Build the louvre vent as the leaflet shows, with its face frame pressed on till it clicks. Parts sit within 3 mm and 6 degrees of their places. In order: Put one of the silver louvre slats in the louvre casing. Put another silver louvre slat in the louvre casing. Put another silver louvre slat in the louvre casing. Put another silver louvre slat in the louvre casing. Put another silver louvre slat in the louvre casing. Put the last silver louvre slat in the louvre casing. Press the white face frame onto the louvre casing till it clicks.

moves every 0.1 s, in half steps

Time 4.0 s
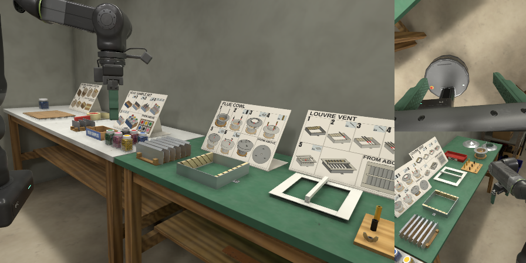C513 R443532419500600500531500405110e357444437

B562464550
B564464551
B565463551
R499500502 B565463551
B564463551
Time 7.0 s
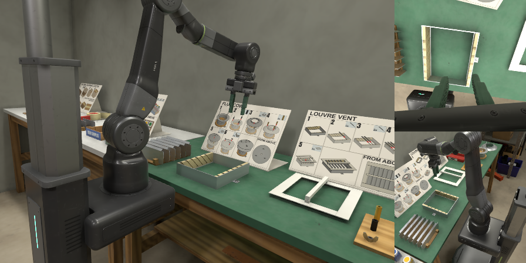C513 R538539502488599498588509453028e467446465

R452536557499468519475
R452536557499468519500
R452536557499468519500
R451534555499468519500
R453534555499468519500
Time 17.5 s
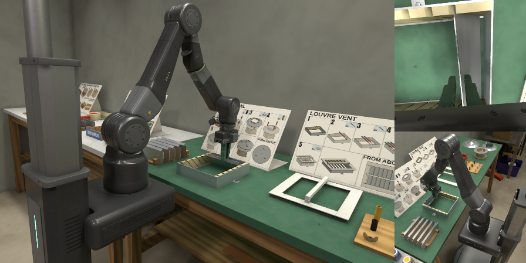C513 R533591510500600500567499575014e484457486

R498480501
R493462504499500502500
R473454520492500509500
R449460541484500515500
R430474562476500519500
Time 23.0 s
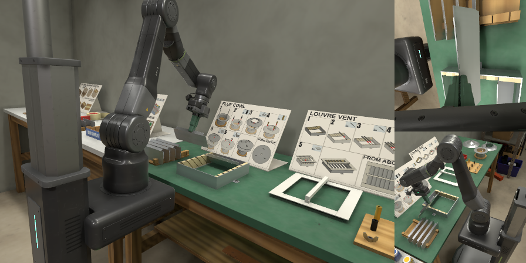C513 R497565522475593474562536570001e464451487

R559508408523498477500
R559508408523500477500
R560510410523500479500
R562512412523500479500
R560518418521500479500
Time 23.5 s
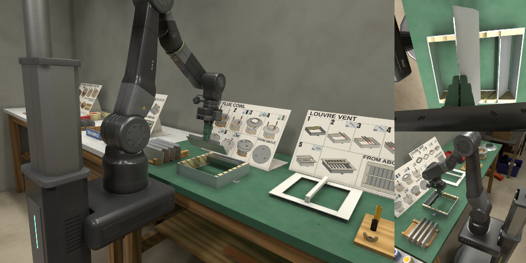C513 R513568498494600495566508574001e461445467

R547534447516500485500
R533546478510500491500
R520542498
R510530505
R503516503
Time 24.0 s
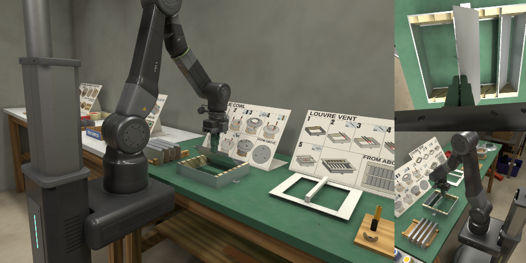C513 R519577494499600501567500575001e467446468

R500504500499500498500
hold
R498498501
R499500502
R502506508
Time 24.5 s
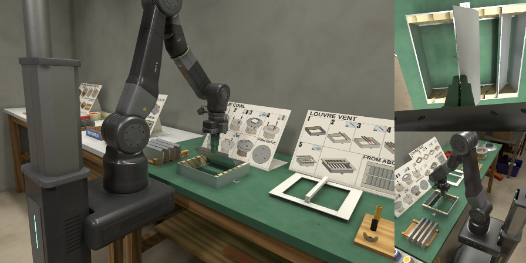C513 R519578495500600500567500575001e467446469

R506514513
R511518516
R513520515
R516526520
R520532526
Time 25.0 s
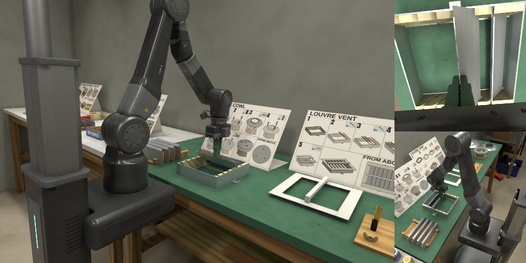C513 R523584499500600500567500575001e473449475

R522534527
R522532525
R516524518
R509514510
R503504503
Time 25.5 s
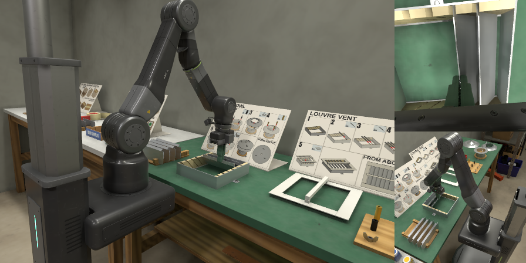C513 R527590504500600500567500575001e481455483

R500500500
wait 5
R498498501
hold
hold
R498498499
R498498499500500500514
R498498499500500500513
hold
hold
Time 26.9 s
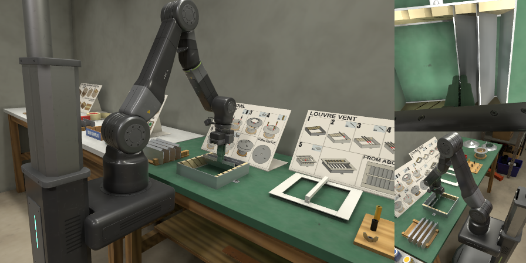C513 R527590505500600500567500575009e481455483

hold
hold
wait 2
R498480501
R493462504499500502500
R471454521492500509500
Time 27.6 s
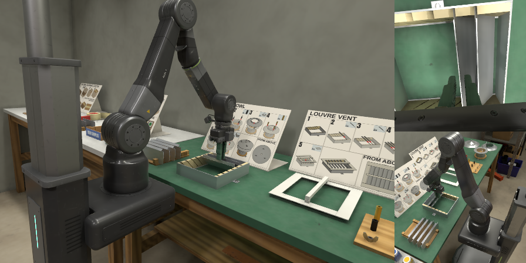C513 R527587505499600500567501575014e479453481

R449460541483500513500
R430474562476500519500
R418488571474500524500
R413498575472500527500
R411500575472500527500
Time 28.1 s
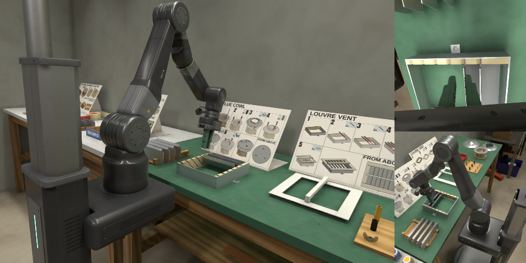C513 R509581521482596479564527572014e473456492

R411500575472500527500
R411498575472500527500
R411498575472500527500
R415498572472500525500
R424498563475500522500
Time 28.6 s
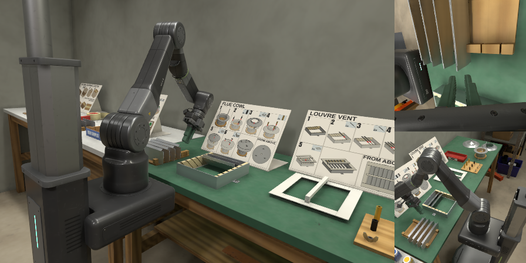C513 R488580539463583458555556562014e470468513

R440498552481502520500
R459498537487502514500
R473500522492500509500
R486500508497500505500
hold
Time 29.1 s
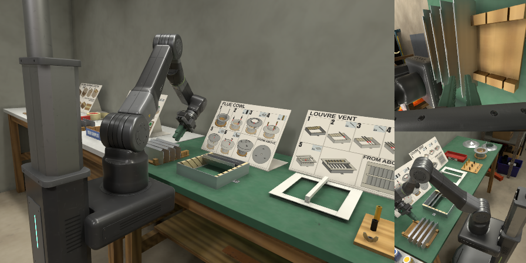C513 R476580551454571447547570553014e468476522

R501498498
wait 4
R501500498
hold
hold
hold
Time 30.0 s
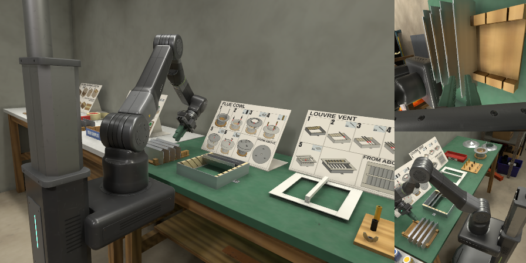C513 R476580551453571447547570553014e468476522

R482506501
R466514504498500501500
R462520498
R471520494
R481514493
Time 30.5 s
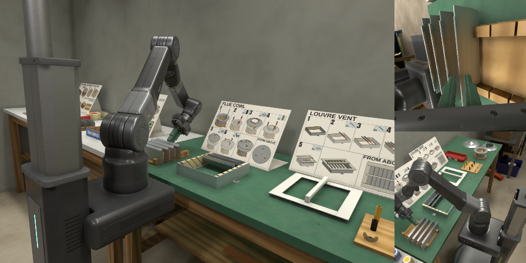C513 R469585551453570447547571553014e465477524

R491508492
hold
hold
R499498498500502500486
hold
hold
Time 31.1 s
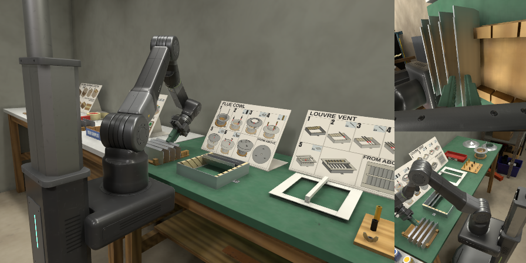C513 R468585550453570447547571552014e465477524

hold
hold
hold
hold
hold
R499482498
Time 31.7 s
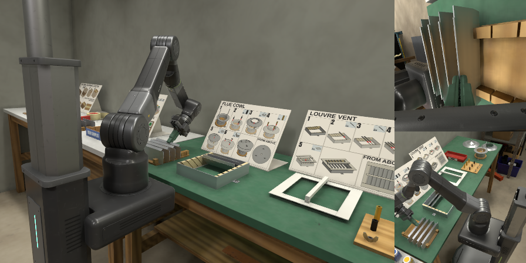C513 R468585550453570447547571552001e464477524

R499464498
R501440496502500499500
R505424490
R516414475505500495500
R527418457510500491500
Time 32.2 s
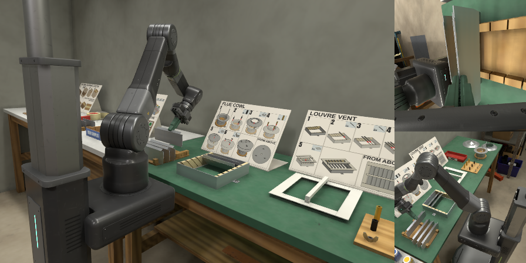C513 R470567547455573449549568554001e463468515

R542444434517500487500
R554476418522498481500
R558496411523498479500
R560506410523500479500
R562510410523500479500
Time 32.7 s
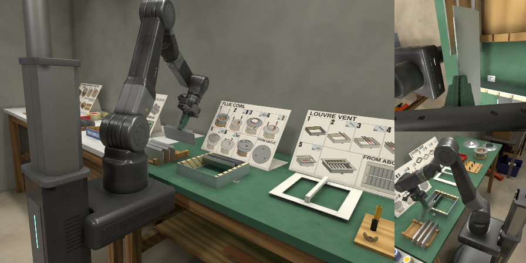C513 R485564525469588465559547566001e461452491

R562510410523500479500
R559508408523498479500
R560508410523498479500
R560508410523500479500
R562510412523500479500
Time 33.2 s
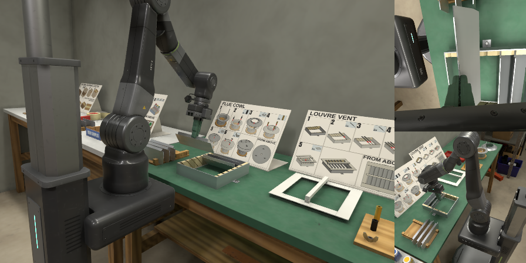C513 R500566501486598486565520573001e458445469

R562512412523500477500
R560518420521500479500
R547534447516500485500
R533546478508500491500
R520544498503500495500
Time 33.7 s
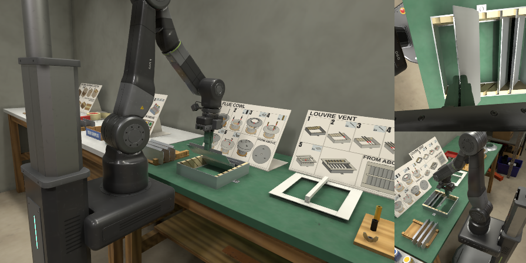C513 R513574487499600500567501574001e460444462

R512530505
R503516503
hold
hold
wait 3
R499498502
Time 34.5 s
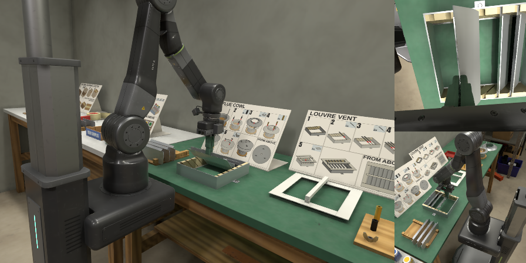C513 R514577488500600500567500574001e463445465

hold
hold
hold
R504508505500498500500
R510516512499498498500
R513520515
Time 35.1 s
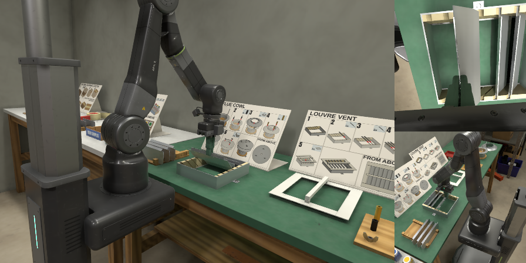C513 R515579490500600500566500575001e465446467

R513520515
R516526518
R521532523
R522536527
R522534527
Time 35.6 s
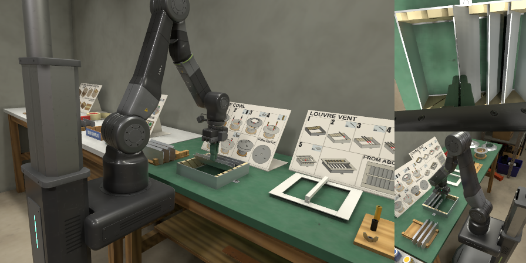C513 R520587495500600500566500575001e474450476

R516524518
R509514510
R503506503
hold
hold
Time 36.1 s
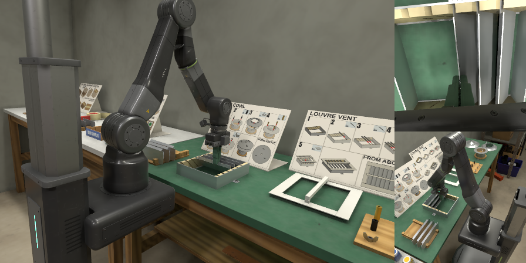C513 R522591498500600500566500575001e479453480

R498500499500500500514
R498500499500500500513
hold
hold
hold
R500498500
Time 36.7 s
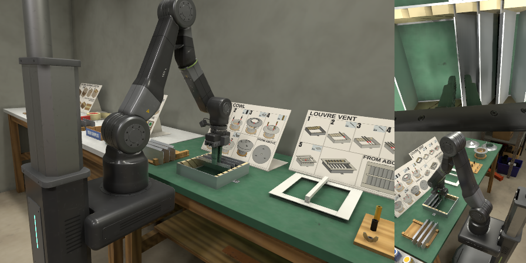C513 R522591498500600500566500575014e479453480

hold
hold
hold
R498480499
R493462504498500501500
R471454523491500507500
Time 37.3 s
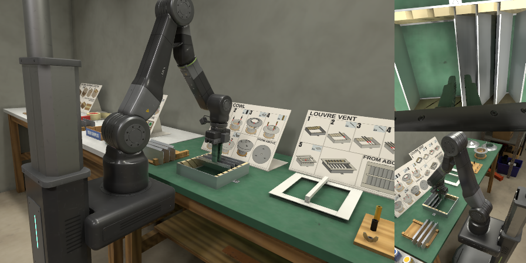C513 R522587499500600500566500575014e476451478

R448460542484500515500
R430474560477500521500
R418488569474500524500
R411498573472500525500
R409500574472500525500
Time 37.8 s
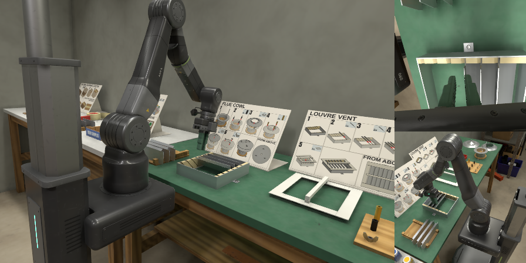C513 R504581514483596479564527572014e470453488

R409500574472500527500
R411498575472500527500
R411498575472500527500
R413498573472500527500
R424498563476502524500
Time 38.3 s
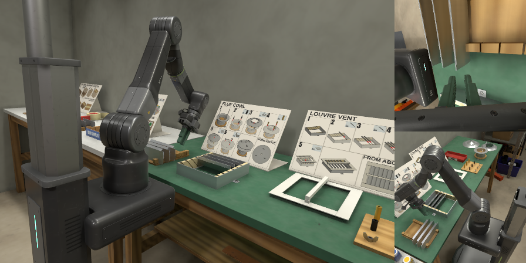C513 R481580535462581456554558561014e467464509

R438498551481502520500
R455498533487500514500
R471500521490500509500
R486500510
hold
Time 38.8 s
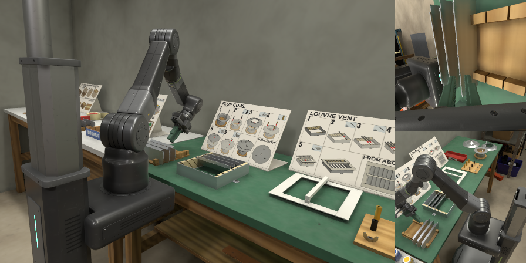C513 R470580543454571447547570553014e465472519

hold
hold
hold
hold
R501498496
hold
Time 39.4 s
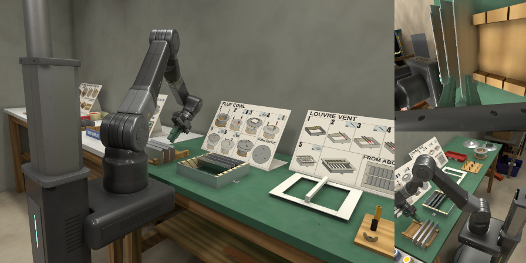C513 R470580544454571447547570553014e465471519

hold
hold
R484506501501500502500
R466514504
R463520500
R470520496
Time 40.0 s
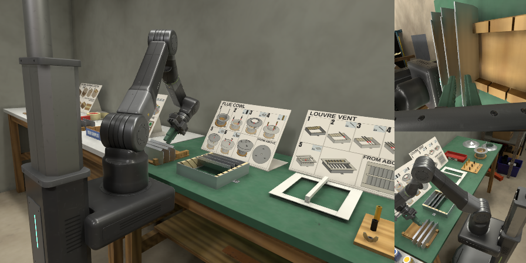C513 R466582544453571447546571553014e462472520

R481514493
R491508492
hold
R499500498
R499498498500502500486
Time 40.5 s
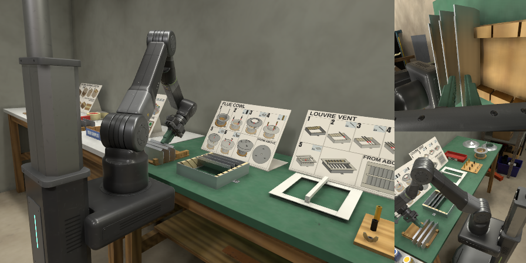C513 R462585543453571447546571553014e461473521

hold
hold
hold
hold
hold
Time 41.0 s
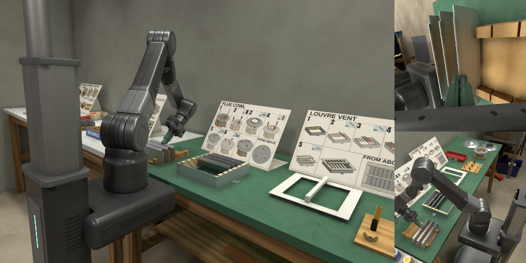C513 R462585543453571447547571553001e461473521

R499484498
R499464498
R501442496
R505424490502498499500
R516414477507500496500
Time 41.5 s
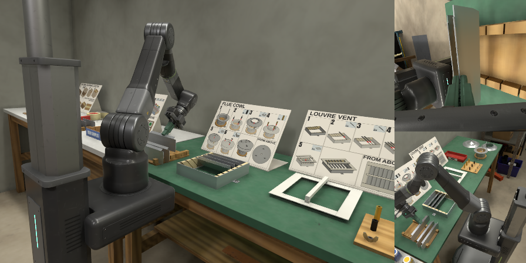C513 R463572542454572448547570554001e460467515

R528418459512500490500
R542444436516500485500
R552474419520500482500
R560496410522500481500
R562506410524500481500
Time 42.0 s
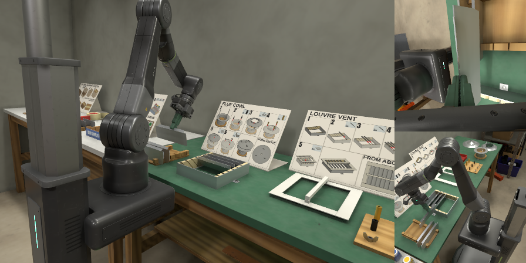C513 R476563523465585462557552564001e458452490

R562510410523498479500
R562510410523498479500
R562510412523500479500
R562508412523500479500
R562508412523500477500
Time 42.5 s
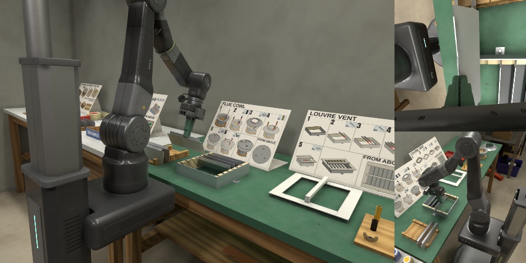C513 R492565500482597482564526572001e455444468

R562510412523500477500
R563512413523500477500
R560518420523498479500
R550534448516498485500
R536546479508500491500
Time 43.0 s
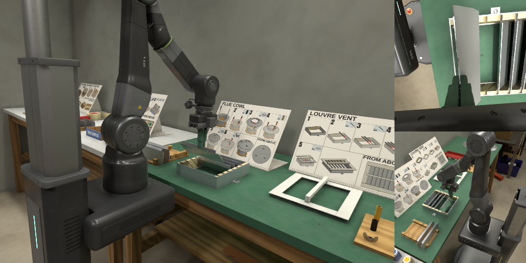C513 R506572481498600500566501575001e452442455

R521544502
R510530505
R503514503499500498500
hold
hold
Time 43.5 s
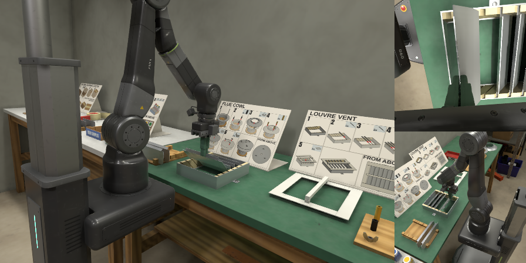C513 R509577482499600500566500575001e459443461

hold
hold
R498500501
R499500502
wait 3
R504506505
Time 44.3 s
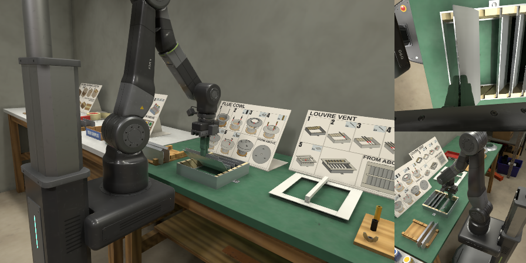C513 R509577482499600500566500575001e459444461

R508514512
R513520515
R513522515
R516526518
R521530523
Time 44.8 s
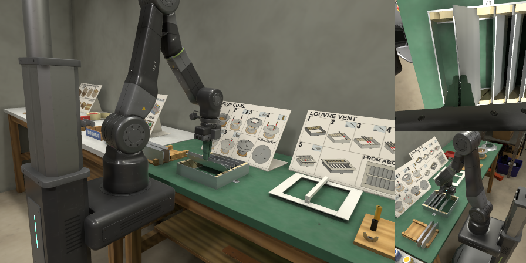C513 R512583486499600500566500575001e466446468

R524534526499500498500
R522534527
R516526520
R509514510
R503504503
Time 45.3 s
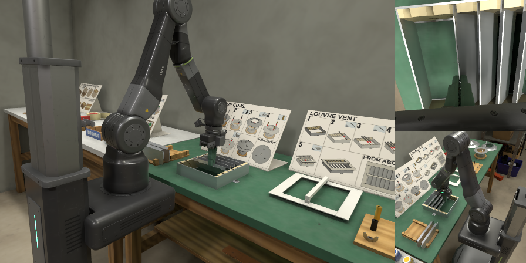C513 R517590492500600500566500575001e475450476

hold
hold
R498500501500500500514
R498500501500500500513
hold
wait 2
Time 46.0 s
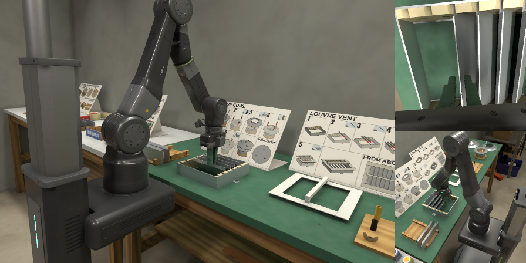C513 R517591492500600500566500575014e476451477

hold
hold
hold
R498480499
R493462504499500502500
R473454520491500507500
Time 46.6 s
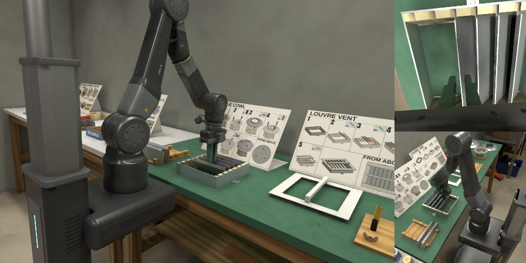C513 R516585493499600499566502575014e473449474

R449460540485500513500
R427474558476500519500
R415488568474500524500
R411498573472500527500
R409500574472500527500
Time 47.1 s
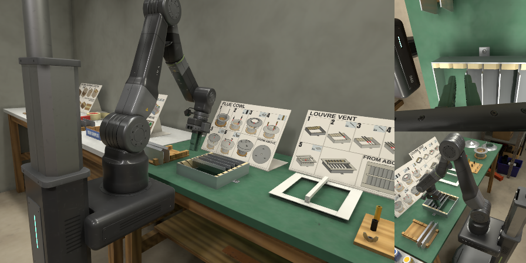C513 R496581510480595477563530571014e466450483

R409500574472500527500
R408500572472500527500
R408500572470500527500
R412498571472500527500
R423498564476502524500
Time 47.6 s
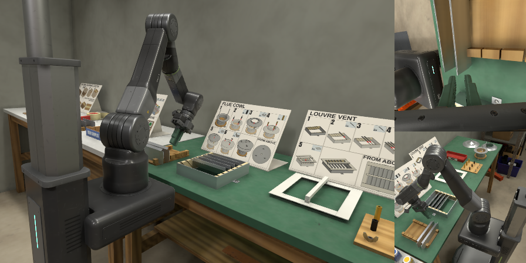C513 R473580529461580454553560560014e463461505

R438498551481502520500
R456498535487502514500
R471498521492500509500
R486500508495500505500
hold
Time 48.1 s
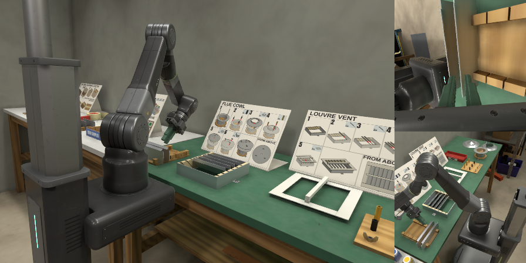C513 R464580537454571447547571553014e461467515

hold
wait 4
R501498496
hold
hold
hold
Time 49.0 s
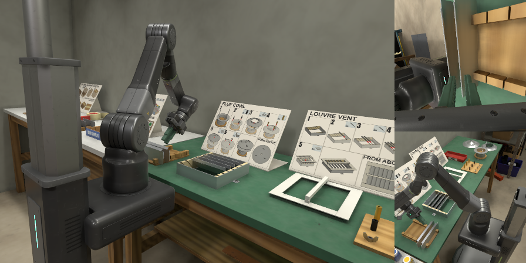C513 R464580537453571447547571553014e462467515

R484508502
R466516505
R461520503
R470520496
R481514493
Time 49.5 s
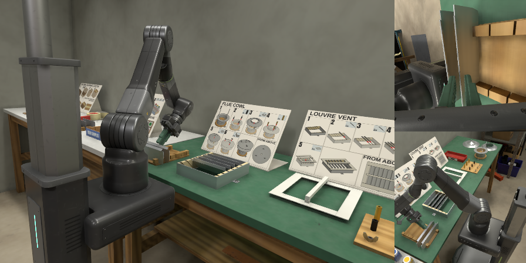C513 R457584537454571447547571553014e458469518

R491508492
hold
hold
R501498498500500500486
hold
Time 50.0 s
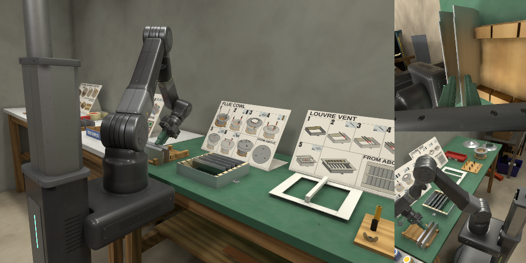C513 R456585537453571447547571553012e458469518

hold
hold
hold
hold
R499484498
R499466498
